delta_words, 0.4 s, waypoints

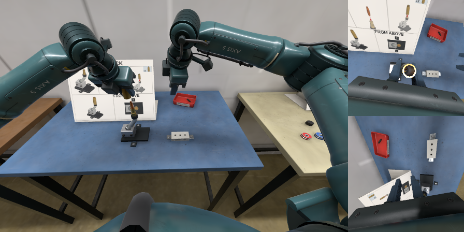R -5 226 424, -15 91 39, 10 41 -91, 25. L -167 228 397, 6 82 56, 99 0 -12, 26. Base. Head -13 41. Camera 452, 0 65 76, 100 0 0

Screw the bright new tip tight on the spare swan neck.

R right 55 down 1 away 10 tipaway 8 tipleft 3 L right 7 down 7 away 2 tipaway 0 close 26 B500500500 E501499
